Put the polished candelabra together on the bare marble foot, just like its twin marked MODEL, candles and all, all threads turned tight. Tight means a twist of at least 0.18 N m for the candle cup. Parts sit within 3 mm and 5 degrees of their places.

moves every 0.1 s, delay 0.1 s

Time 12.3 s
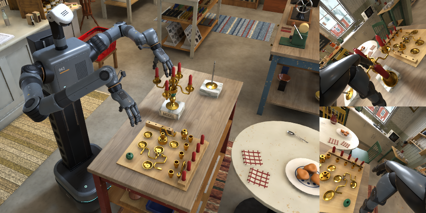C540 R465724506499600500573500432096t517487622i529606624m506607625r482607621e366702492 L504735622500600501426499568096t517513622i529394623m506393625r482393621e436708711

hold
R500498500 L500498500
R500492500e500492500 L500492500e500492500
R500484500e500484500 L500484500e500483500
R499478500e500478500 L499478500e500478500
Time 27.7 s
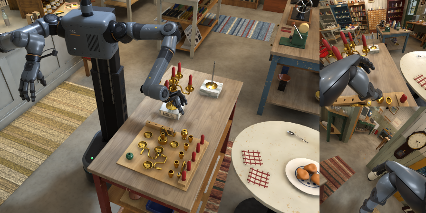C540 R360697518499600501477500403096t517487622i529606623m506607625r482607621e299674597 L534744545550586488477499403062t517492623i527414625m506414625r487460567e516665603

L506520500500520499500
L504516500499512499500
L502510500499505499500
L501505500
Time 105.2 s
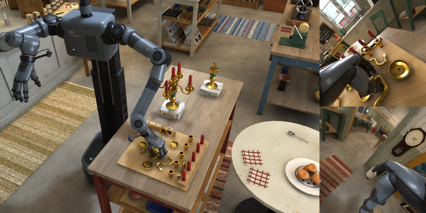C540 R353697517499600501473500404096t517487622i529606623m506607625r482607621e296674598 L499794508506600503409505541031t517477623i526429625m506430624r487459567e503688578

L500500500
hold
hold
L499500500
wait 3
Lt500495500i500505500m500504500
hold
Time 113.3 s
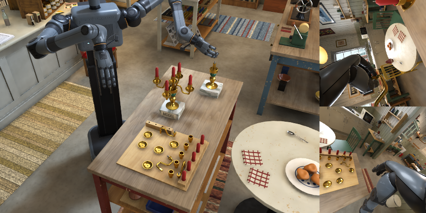C540 R439697545499600500530500404096t517487622i529606623m506607625r482607621e347674581 L584712633587545520475506597009t518466623i525439625m506441624r486457556e516646721

L493536512500523488500
L494538512499523488500
L496539511499523488500
L498539508498524488500
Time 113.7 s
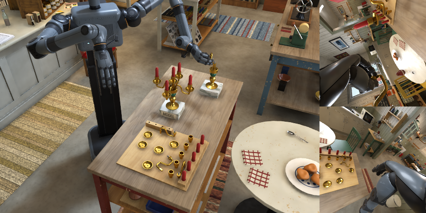C540 R439697545499600500530500404096t517487622i529606623m506607625r482607621e347674581 L581726637596526487511508599009t518466623i525439625m506442624r486457556e516647721

L498536506497521490500
L499531504497515494500
L499523502498509496500
L499515500
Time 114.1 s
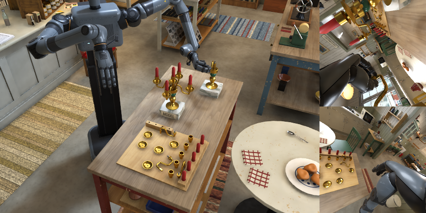C540 R440697545499600500530500404096t517487622i529606623m506607625r482607621e347674581 L580741638591513460539509592009t518466623i525439625m506442624r486457556e524655713

L499508500t502479492m500505498
L499502501501500500500
L499500500
L500499500500500500500
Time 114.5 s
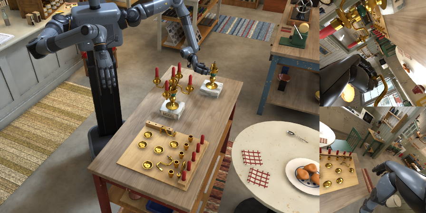C540 R439697545499600500530500404096t517487622i529606623m506607625r482607621e347674581 L580744638590512458541508591009t518466623i525439625m506441624r486457556e526658710

hold
L500500500
hold
L500500500501501499500
L500502501503502498500
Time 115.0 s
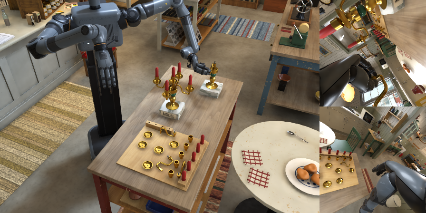C540 R439697545499600500530500404096t517487622i529606623m506607625r482607621e347674581 L580744638590512458541508591009t518466623i525439625m506441624r486457556e526659710

L500503501504503498500
L500503501504503498500
L501502502503502499500
L501502502
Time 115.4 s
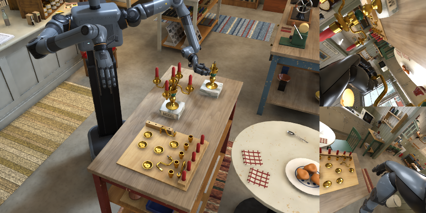C540 R439697545499600500530500404096t517487622i529606623m506607625r482607621e347674581 L580745638589511455545502589009t518466623i525439625m506441624r486457556e526659710

L501501501
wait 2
L500500500
L500501501
hold
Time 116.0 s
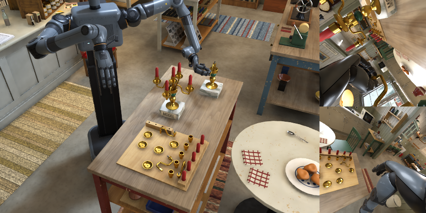C540 R439697545499600500530500404096t517487622i529606623m506607625r482607621e347674581 L581746638588512455545501589009t518466623i525439625m506441624r486457556e527659710

L500501501t501479492
L500501500
L500502500
hold
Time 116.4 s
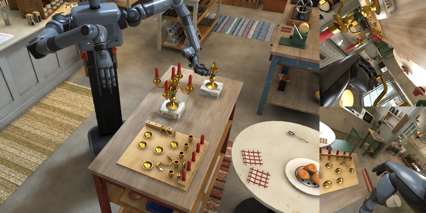C540 R439697545499600500530500404096t517487622i529606623m506607625r482607621e347674581 L581747638588512455545501589009t517466623i525439625m506441624r486457556e527659709

hold
L499500501
hold
L499501501
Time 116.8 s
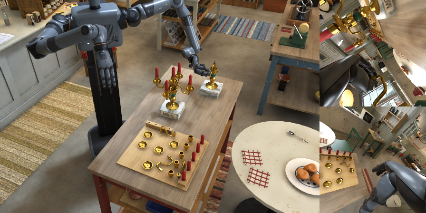C540 R439697545499600500530500404096t517487622i529606623m506607625r482607621e347674581 L581747639588512455545501589009t517466623i525439625m506441624r486457556e527660709

hold
L501500500
L501500499
hold
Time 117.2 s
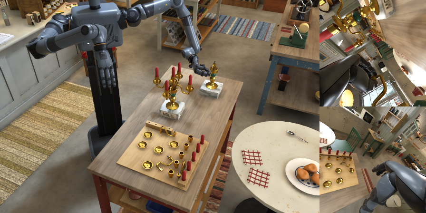C540 R439697545499600500530500404096t517487622i529606623m506607625r482607621e347674581 L581747639588512455545501589009t516466623i525439625m506441624r486457556e527660709

hold
L499500500
hold
L499500501
hold
hold
L500500500
Lt504480492i499517493
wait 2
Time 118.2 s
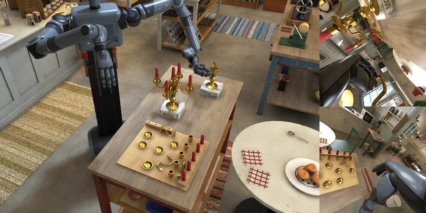C540 R439697545499600500530500404096t517487622i529606623m506607625r482607621e347674581 L581748639588512455545501589009t516466623i525440625m506441624r486457556e527660709

L499498500498500500500
L499496500496501500500
L500496500495501501500
L500497499496500501500
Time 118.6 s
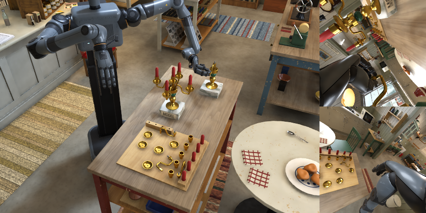C540 R439697545499600500530500404096t517487622i529606623m506607625r482607621e347674581 L581747639588510454546505589009t517466623i525440625m506441624r486457556e527660709

L500498500498500500500
hold
hold
hold
L500500500502500499500
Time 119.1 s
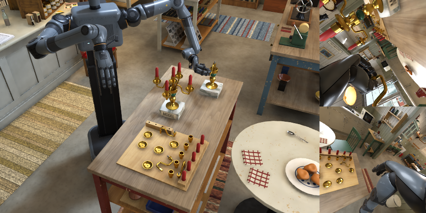C540 R439697545499600500530500404096t517487622i529606623m506607625r482607621e347674581 L581746639588509453546508588009t517466623i525440625m506441624r486457556e528661708

L500500499503499499500
L499500499
L499501500501500500500
L499502500
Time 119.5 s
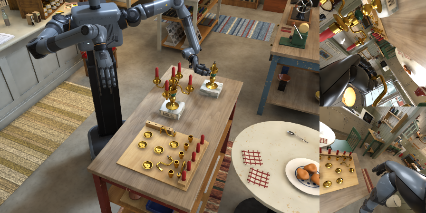C540 R439697545499600500530500404096t517487622i529606623m506607625r482607621e347674581 L581746638588510454546505589009t517466623i525440625m506441624r486457556e527660709

L499502500
L500501501
hold
L500500500
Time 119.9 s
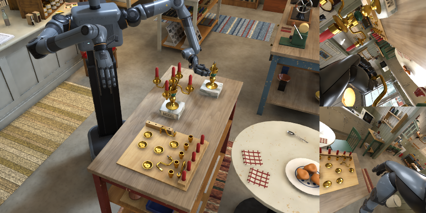C540 R439697545499600500530500404096t517487622i529606623m506607625r482607621e347674581 L581747638588510454546505589009t517466623i525440625m506441624r486457556e528661708

L500501500
hold
hold
hold
L499500500
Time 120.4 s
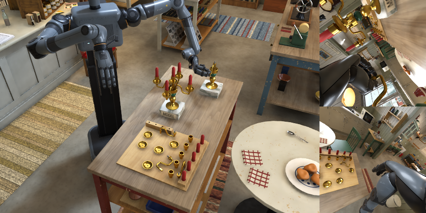C540 R439697545499600500530500404096t517487622i529606623m506607625r482607621e347674581 L581748638588510454546505589009t517466623i525440625m506441624r486457556e528661708

hold
L500500500
hold
hold
hold
L500500501
hold
L499500500
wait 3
L500500500
L500501499
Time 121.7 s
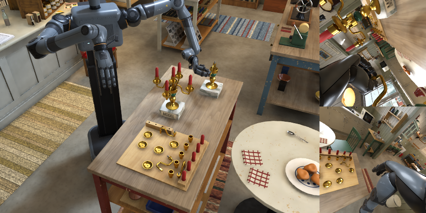C540 R439697545499600500530500404096t517487622i529606623m506607625r482607621e347674581 L581748638588510454546505589009t517466623i525440625m506441624r486457556e528661708

L500502499500499500500
L501503500
L501504500500499500500
L501504499500498499500
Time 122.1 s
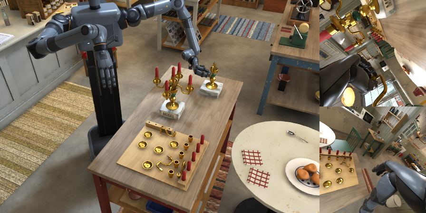C540 R439697545499600500530500404096t517487622i529606623m506607625r482607621e347674581 L581749638589510455545505589009t517466623i525440625m506441624r486457556e528662707

L500504499
L500503499500499500500
L500503499500499500500
L501503500500499500500
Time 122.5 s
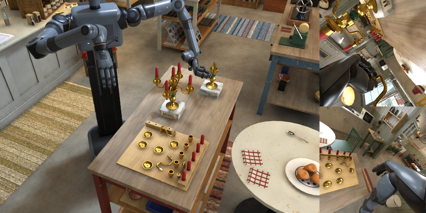C540 R439697545499600500530500404096t517487622i529606623m506607625r482607621e347674581 L582751638590510457543505590009t517466623i525440625m506441624r486457556e529664706

L501502500500499500500
hold
hold
Lt503485495i499513495m500504499
L500500500t501495499i500505499m500501500
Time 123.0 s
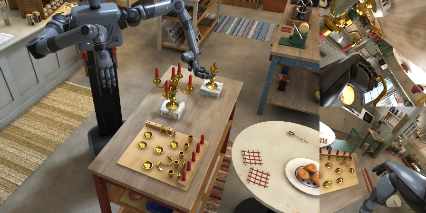C540 R439697545499600500530500404096t517487622i529606623m506607625r482607621e347674581 L582752638590509458542505591009t517466623i525440625m506441624r486457556e529665705

Lt500501500i500499500m500499500
L499500500t500501500i500499500
L496499502499501500500t500502500i500498500m500498500
L492498504t500502500i500498500m500497500
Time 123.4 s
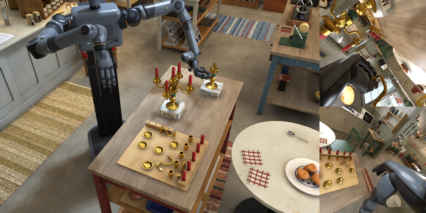C540 R439697545499600500530500404096t517487622i529606623m506607625r482607621e347674581 L582752638590509458542505591013t517468623i525437625m506440624r486457556e529665705

L487498506t500505500i501495499m500493500r500501502
L484498507t500506500i501494499m500491500r500501505
L483498507t500504500i500496499m500494500r500503506
L486498506m500498500r500502506
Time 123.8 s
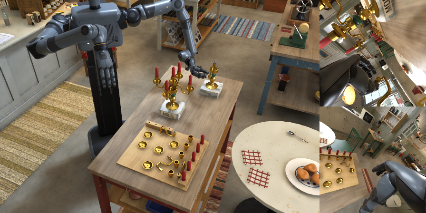C540 R439697545499600500530500404096t517487622i529606623m506607625r482607621e347674581 L576751640590509457543505590025t517473623i525432624m506432624r487458559e528663707

L492499504r500501505
Lr500500504
hold
hold
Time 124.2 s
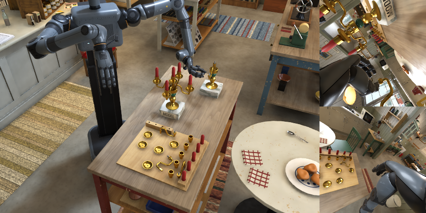C540 R439697545499600500530500404096t517487622i529606623m506607625r482607621e347674581 L573751642590509457543505590026t517474623i526431624m506432624r487460566e528662708

L503492498502498503500t500503500i500498500m500498500
L506484496503495507500
L508479494505492513500m500498500
L509477493507489519500e479473525
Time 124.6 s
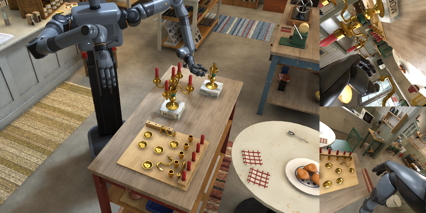C540 R440697545499600500530500404096t517487622i529606623m506607625r482607621e347674581 L575747641591517462537505593030t517477623i526430624m506430624r487460566e526658711

L511475493507487523500
L510475493506486525500
L511476494505486525500
L512476493503487526500
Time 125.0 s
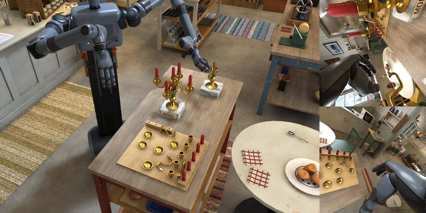C540 R439697545499600500530500404096t517487622i529606623m506607625r482607621e347674581 L580737639584551484516505599031t517477623i526429624m506430624r487460566e517648721

L512477493502487526500
L512477494501486526500
L512478494499486526500
L513478494498486525500e506500492
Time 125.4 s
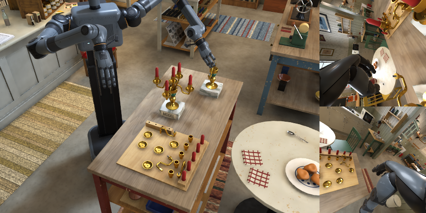C540 R439697545499600500530500404096t517487622i529606623m506607625r482607621e347674581 L584728636559580500494504600031t517477623i526429624m506430624r487460566e514645724

L513478495497486525500
L513479496496486525500
L513478495494487524500
L513479496494487522500
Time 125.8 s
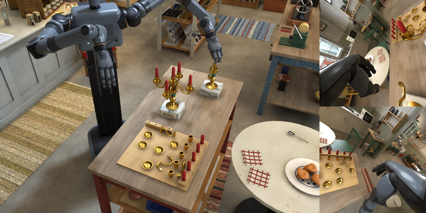C540 R439697545499600500530500404096t517487622i529606623m506607625r482607621e347674581 L589719634524597504471503596031t517477623i526429624m506430624r487460566e518647719

L512480496495490516500
L510483497496494510500
L505489498
hold
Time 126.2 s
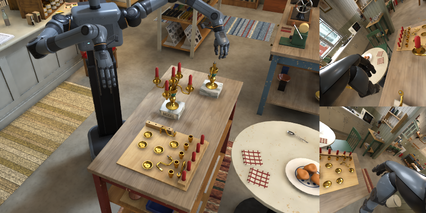C540 R440697545499600500530500404096t517487622i529606623m506607625r482607621e347674581 L593711632502600499460502591031t517477623i526429624m506430624r487460566e521649715

L499500501500500500500
hold
hold
B500500499
L500500500 B503500493
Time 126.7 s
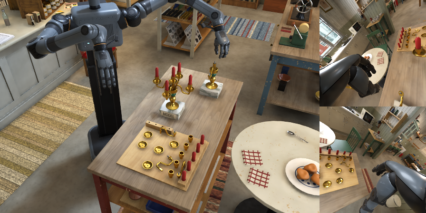C540 R439697545499600500530500404096t517487622i529606623m506607625r482607621e347674581 L592711632501600499460502591031t517477623i526429624m506430624r487460566e521649715

B509500482
B515500468
R498502495 L499501494 B520499455
B525499444
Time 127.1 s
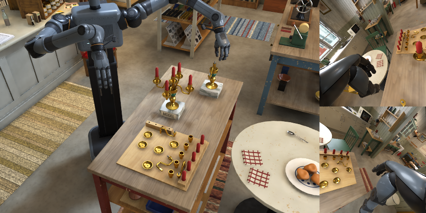C540 R434696541499600500525500403096t517487622i529606623m506607625r482607621e343674580 L591711621501600498464502593031t517477623i526429624m506430624r487460566e523649706

L498500495 B529498436
L498499498 B533498430
L498499499 B535497425
R498500500 B536497424
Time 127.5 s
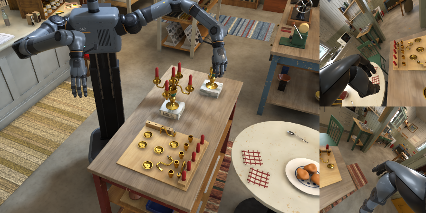C540 R408697524499600500507500400096t517487622i529606623m506607625r482607621e326674581 L577711574501600498482502598031t517477623i526429624m506430624r487460566e527650670

B536497424
B535497427
B533497431
B530498438
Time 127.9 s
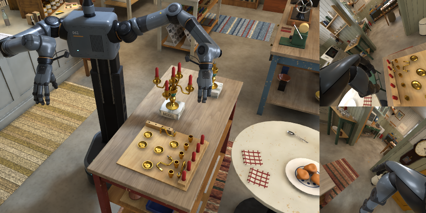C540 R372697511499600501484501401096t517487622i529606623m506607625r482607621e306674586 L548711520501600498505502600031t517477623i526429624m506430624r487460566e522650626

B526498448
L502499503 B522499457
R502499502 B516499468
R503499502 L503499503 B510499481
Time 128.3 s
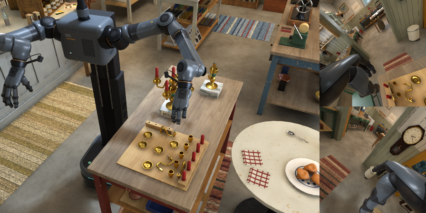C540 R344697507500600501467501406096t517487622i529606623m506607625r482607621e292674592 L519711486501600498522501598031t517477623i526429624m506430624r487460566e511650595

R503498502 B504499492
R503498502 L503499504
R503498502
hold
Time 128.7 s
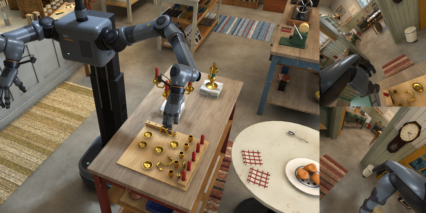C540 R339697507500600501464501407096t517487622i529606623m506607625r482607621e289674593 L513711480501600498525502597031t517477623i526429624m506430624r487460566e509649589

hold
hold
hold
hold
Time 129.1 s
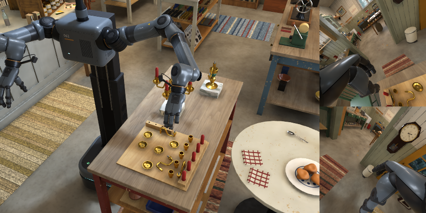C540 R339697507499600501464500407096t517487622i529606623m506607625r482607621e289674593 L513711481500600498525502597031t517477623i526429624m506430624r487460566e509649590

hold
hold
L500507502 B500500500
L500515505500501500500
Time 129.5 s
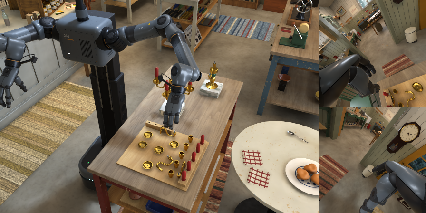C540 R339697507499600501464500407096t517487622i529606623m506607625r482607621e289674593 L513711481500600498525502597031t517477623i526429624m506430624r487460566e509649590

L500525509500503500500
L501533512500506500500
L502543515500509501500
L502551517499511501500
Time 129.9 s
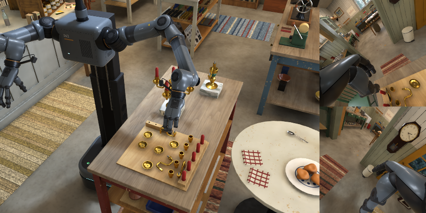C540 R339697507499600501464500407096t517487622i529606623m506607625r482607621e289674593 L513721484501600498530501595031t517477623i526429624m506430624r487460566e509650590

L501555518499513501500
L502555518500513501500
L501555518500513501500
L501555518499513500500
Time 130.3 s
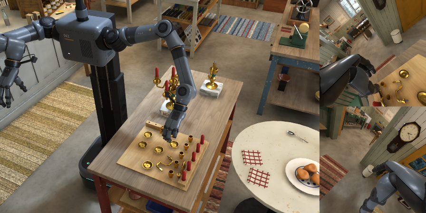C540 R339697507499600501464500407096t517487622i529606623m506607625r482607621e289674593 L515745492499600499547502588031t517477623i526429624m506430624r487460566e510655586

L502553517499512500500
L502549515500511500500
L501543513500510500500
L501537511500508500500
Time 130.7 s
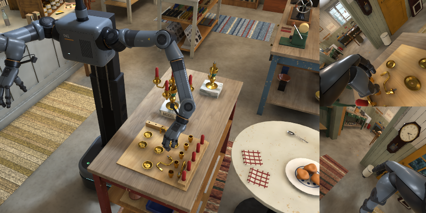C540 R339697507499600501464500407096t517487622i529606623m506607625r482607621e289674593 L516768499498600499562502578031t517477623i526429624m506430624r487460566e508663577

L501530508500505500500e494516485
L500524506500503500500
L499517503
L500512503
